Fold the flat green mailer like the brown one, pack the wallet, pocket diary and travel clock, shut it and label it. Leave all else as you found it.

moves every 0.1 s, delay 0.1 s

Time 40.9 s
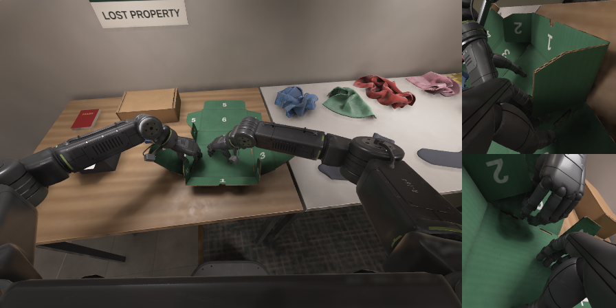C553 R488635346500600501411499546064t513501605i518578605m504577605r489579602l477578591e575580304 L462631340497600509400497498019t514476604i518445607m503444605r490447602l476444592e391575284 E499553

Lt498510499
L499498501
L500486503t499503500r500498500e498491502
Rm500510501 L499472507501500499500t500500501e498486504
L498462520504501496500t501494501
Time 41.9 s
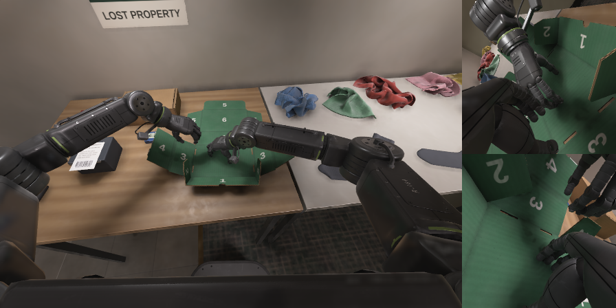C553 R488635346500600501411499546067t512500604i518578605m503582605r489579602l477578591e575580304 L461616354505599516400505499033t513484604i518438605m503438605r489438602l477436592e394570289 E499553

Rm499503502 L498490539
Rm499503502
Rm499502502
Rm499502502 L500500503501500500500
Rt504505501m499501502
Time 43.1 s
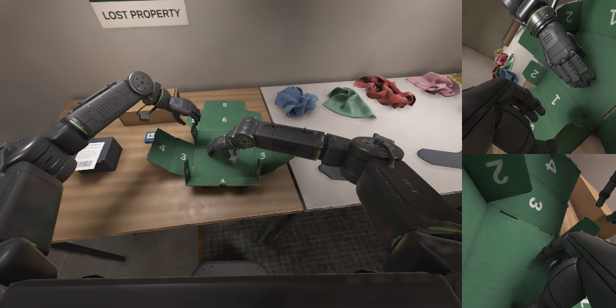C553 R488635346499600501411499546067t512499605i518578605m503581605r489579602l477578591e575580303 L460612369510597521401510501033t512484604i518438605m503438605r489438602l477436592e403570296 E499553

Rt501520500i500490501m500495500
Rt502530497i500486500m500492500
Rt502527499i500488501m501493501
Rt502523500i500490501m501494501
Rt502511500i500496500m500496500 L500506501
Rt501505500i500498500m500498500 L499519503e503504501
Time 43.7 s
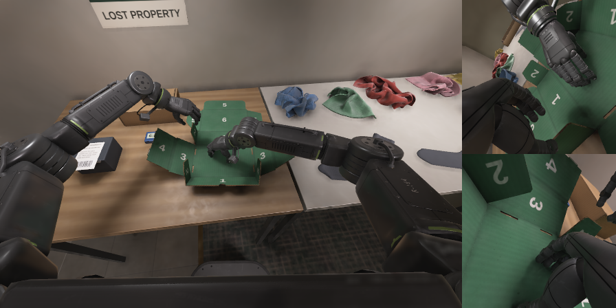C553 R488635345500600500411500546057t512506605i517574606m503577605r489579602l477578591e575580304 L460612369510597521401510501033t512484604i518438605m503438605r489438602l477436592e403571296 E499553

Rt500501500i501500500m500499500 L499530504
Rt500498500i500501500 L499534505
Rt500497500i500502500m500501500 L498531504t500496500i500503500m500504500r500504500l500502500
Rt500496500 L499520503i500504500l500503500
Ri500503500 Lt500496500i500504500m500504500r500505500l500503500
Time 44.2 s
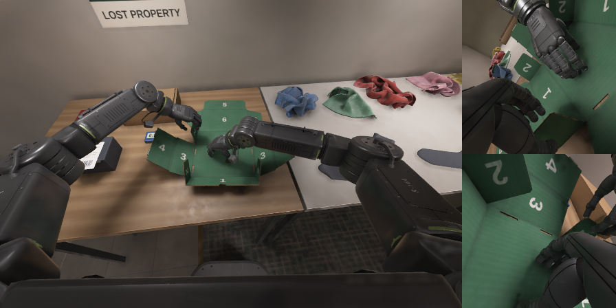C553 R488634345500600500411500546054t513508604i517574605m503576605r489579602l477578591e575579304 L460621370510597520401511501031t512483604i518439605m503439605r489439602l477436592e406574296 E499553

Rt500495501 Lt500496500i500504500m500504500r500504500l500504500
Li500504500m500504500r500504500l500504500
Lt500497500i500504500m500504500r500504500l500505500
Rt500494500 Lt500496500i500504500m500504500r500504500l500505500
Li500504500m500504500r500504500l500506500
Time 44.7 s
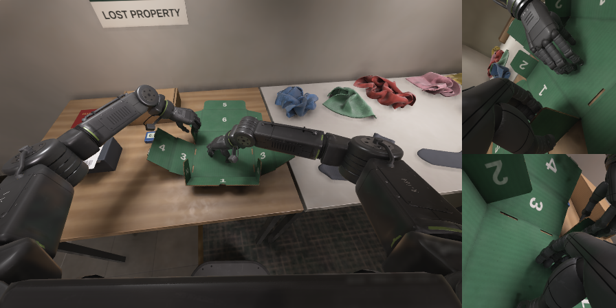C553 R488634345500600500411500546054t512508605i517574605m503577605r489579602l477578591e575579304 L460623371510597521401511501019t513477604i518446605m503446605r489446602l477443592e407575296 E499553

Ri501504500 Lt500496500i500504500m500505500r500505500l500506500
Lt500496500i500504500m500505500r500505500l500506500
Lt500496500i500504500m500505500r500505500l500506500
Lt500496500i500504500m500505500r500505500l500506499
Lt500496500i500505500m500505500r500505500
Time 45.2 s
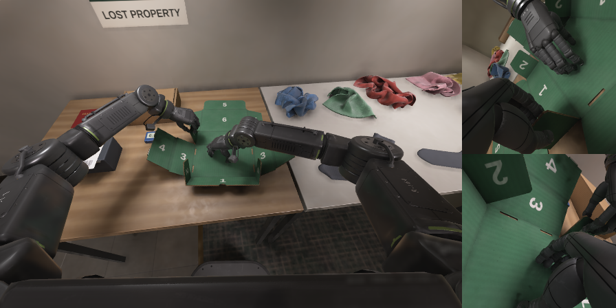C553 R488634345500600500411500546055t512508604i517574605m503577605r489579602l477578591e575579304 L460623371510597521401510501007t513471604i518452605m503453605r489453602l477452592e406575296 E499553

Lt500496500i500505500
Lt500498500m500501500r500503500l500502500
Lt502484494i499507497m501504498r500504500l500503500
Lt504472486i499512493m501507496r500503500
Lt505467481i499515491m501509494r501505497
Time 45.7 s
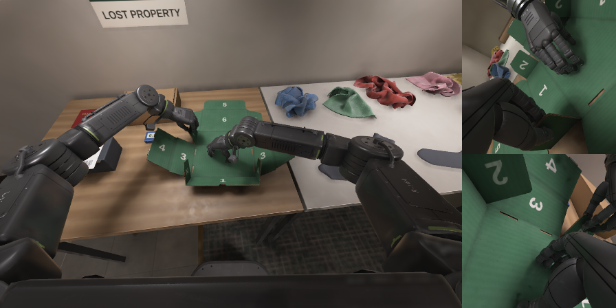C553 R488634345500600500411500546055t512508604i517574605m503577605r489579602l477578591e575579304 L460623371510597521401510501000t513469605i517457605m503457606r489458603l476457591e406575296 E499553

L502500499t504469482r502507496
L504498494t504469482i498516492m500510495l500502500
L506496489i499516492r502506497
L505495483r501506497l501502500
L504496479l502501500
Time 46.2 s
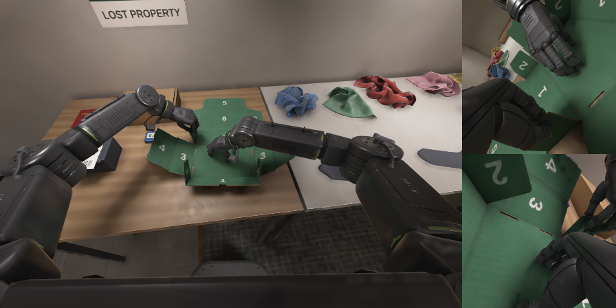C553 R488634345500600500411500546055t513508604i517574605m503577605r489579602l477578591e575579303 L460623369510597521401510501000t513467604i518457604m503457605r490458602l476460592e405575295 E499553

L502499475
L502502472499500501500t506467481i499514493l504502499
L502506470499499504500
L502510470498498506500
L502516471498498508500t511467481i500513494m502508496l501503499e487496490
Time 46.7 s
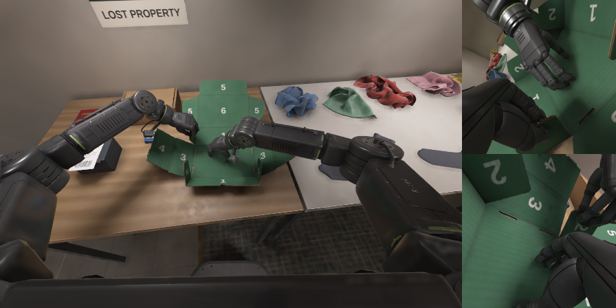C553 R488634345500600500411500546055t513507604i518573605m503577605r489579602l477578591e575579303 L461622361509597522400509501000t508468604i517459604m502458605r489458602l477458592e398574290 E499553

L502520474498498508500
L502523477498498508500l498503499
L501525482497498506500
L499523487t512467481i501513493l497503499
R503515499 L498520492
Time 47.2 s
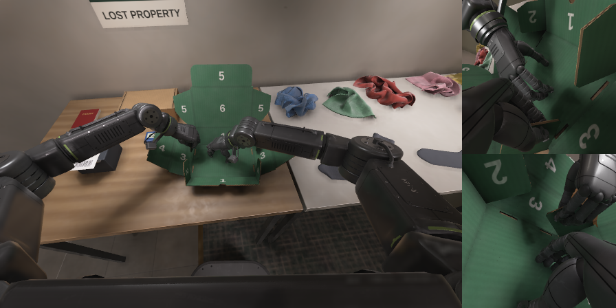C553 R488634346500600500411500546055t513508604i518574605m503578605r489579602l477578591e575580304 L462626353499597523400499500000t508468604i515458604m503458605r489458602l477458592e394573288 E499553

L498515496
R503510499 L498511498
R503497498
R503481497 Lt511467481i497512494r501505498l497503499
R503461495501499500500
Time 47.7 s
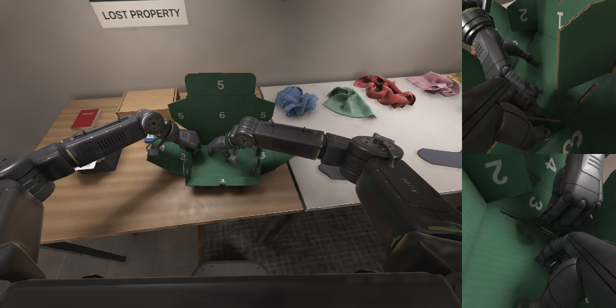C553 R488634345500600500411500546056t512508604i518576605m503578605r489579602l477578591e575579304 L462630350497598522400497499000t511468604i519458604m503458605r489458602l477458592e394574287 E499553

R508447488502496501500t501509500i500491500m500495501r500494500l500496501
R522446477505490501500t501522498i500485499m500492500 Lt508467481i495514493
R537452469507484502500t500502500i500498500m500497500r500498500
R549456467510480502500t499500500i500499500m500495500r500496500l499498500e557473475
R556461468511479501500t499500500i500496500m500492500r500491500l499495499 Lt507469481i497516491m501509495l501502499
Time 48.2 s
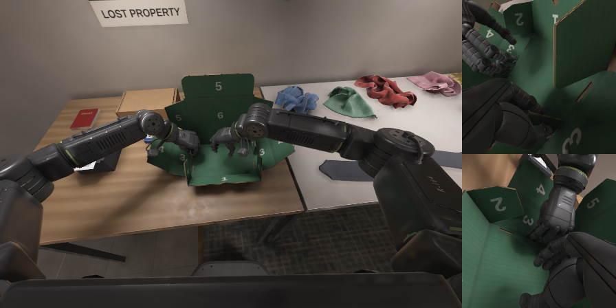C554 R494617339499600504408497538040t513516604i518567605m503572605r489574602l478572593e586572301 L462631349497598521400497499000t514467604i519456605m503458605r489459602l476459592e394574285 E499553

R560466470513478501500t500503500i500495500m500490500r500489500l499493499
R558477470514477501500t500504500i500495500m500495500r500495500
R551494471515477501500i500498500m501500500r500496500l500500499
R539507474513480501500t501513498i500493499m500498500l500500499
R524510482t501500500i500499500m500499500
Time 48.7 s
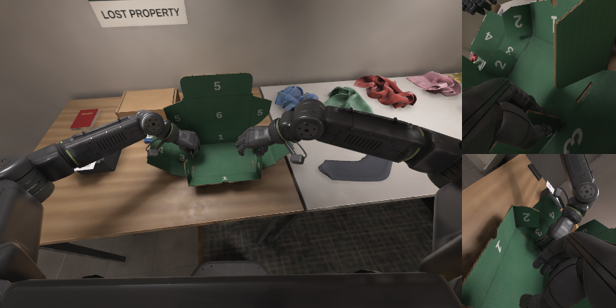C553 R514606329494598520401491512035t512516604i518564605m503563605r489564603l477564592e608564285 L462631349497598521400497499000t514466604i518456605m504457605r489459602l477460591e394574285 E499553

R512507490504493500500t501511497i500493499m500495499l500499500
Rt500495500i500502500m500499500
hold
Rt499493502
Lt506470483i498518491m500510495r501505498l501500500
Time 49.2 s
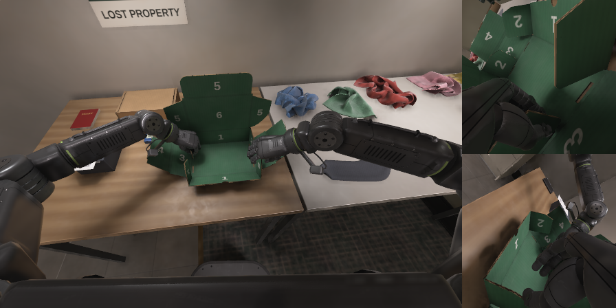C553 R522608324490595528401490496025t513522603i518559605m503561605r489562603l477564592e613564278 L462631349497598521400497499000t514466603i518455605m504457605r489459602l477460591e394574286 E499553

R500500503500498500500
R503500514499493499500
R505504522498490499500
R503515522
R501526517
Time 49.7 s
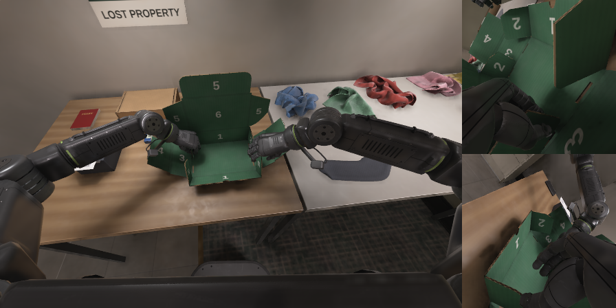C553 R522608326489596527401491492032t512517605i518562605m503561605r489562603l477564592e612564280 L462631349497598521400497499000t514466604i517455605m503458605r489460602l477460591e394574286 E499553

R499533511
R499531507
R499522504
hold
R500504500
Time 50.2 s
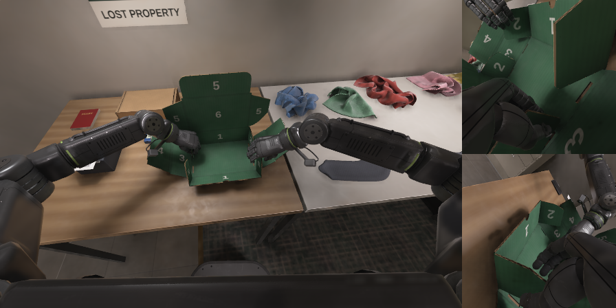C553 R523619332488596525401491487032t512517605i518562605m503561605r489562603l477564592e609569283 L462631349497598521400497499000t514466604i517455605m503458605r489460602l478460591e394574285 E499553

Rt500506499i500497500m500496500r500495500l500495500
Rt500507499m500495500r500494500
Ri500496500r500494500l500495500
Rt500504500i500497500m500495500r500494500l500495500
Ri500497500m500495500r500494500l500495500 Lt505471483
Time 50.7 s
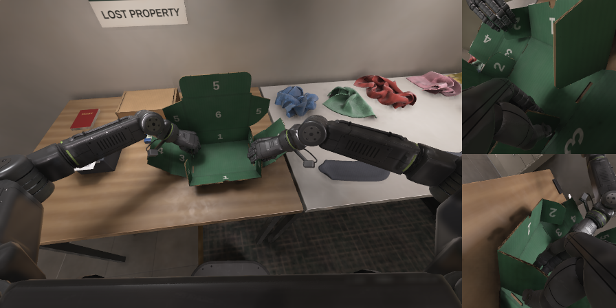C553 R523620332488596525401491487022t512523604i518559605m503557605r489557603l477559592e609570283 L462631349497598521400497499000t514466604i517455605m503458605r489460602l478460591e394574285 E499553

Rt500503500i500497500m500495500r500494500l500495500
Rt500503500i500497500m500495500r500494500l500495500
Rt500504500i500497500m500495500r500494500l500495500
Ri500497500m500495500r500494499l500495500
Rt500504500i500497500m500495500r500495499l500495500
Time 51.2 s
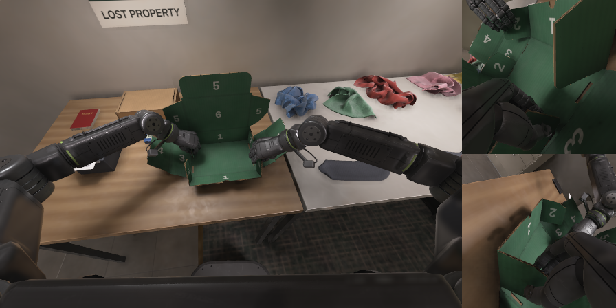C553 R523620332488596525401491487012t513527604i518554605m503549605r489547603l477551592e609570283 L462631349497598521400497499000t514466604i517455605m503458605r489460602l478460591e394574286 E499553

Rt500504500i500497500m500495500l500495500
Rt500504500i500496500m500495500r500498500
Rt500501500
Rt500499500i500496501m500499500
Ri500496501
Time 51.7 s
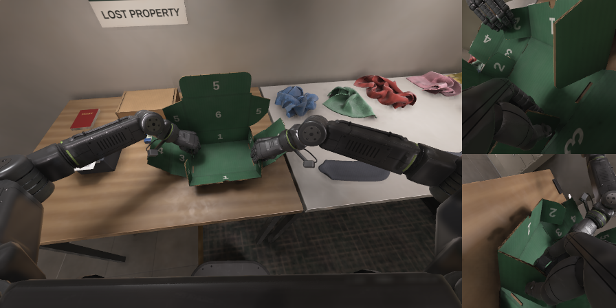C553 R523620332488596525401491487003t513530605i518549605m503543606r489543602l476544592e609570283 L462631349497598521400497499000t513466604i517455605m503458605r489460602l478460591e394574286 E499553

Ri500495500
Rt500505499i500497499m500498499r500497500l500497500
Rt501514496i499494497m500496498r500496500l500496500
Rt502522491i499491495m501493496 Lt504471484
Rt503524489i499490495m501493496r501495498l501498500
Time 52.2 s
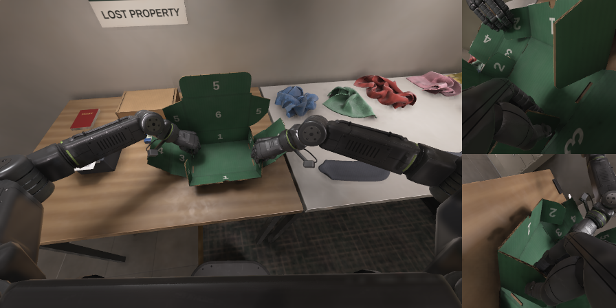C553 R523620332488596525401491487001t513530605i518544605m503542606r489541602l476543592e609570283 L462631349497598521400497499000t513466604i517455605m503458605r489460602l478460591e394574286 E499553

R498500502499500499500m501492496r502494497
R496502507495500497500t502522490e490499512
R494505512491501495500e483498520
R493507517488501493500r501495498
R494510519486501492500
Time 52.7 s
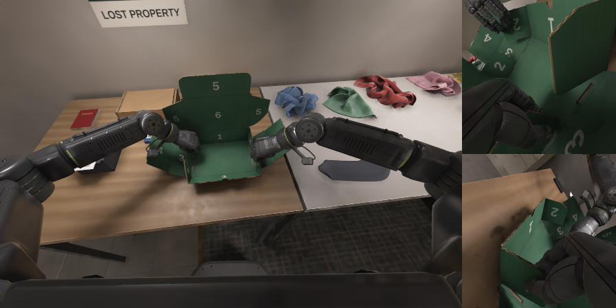C553 R522621334490597522401492487000t513532604i517543604m505542605r490540603l477540592e607569285 L462631349497598521400497498000t513466604i517455605m503458605r489460601l478460591e394574286 E499553

R495513520485501492500
R496516518486501492500r501493496
R497516515487501493500
R497515511489500494500
R498514508491500496500i500492497
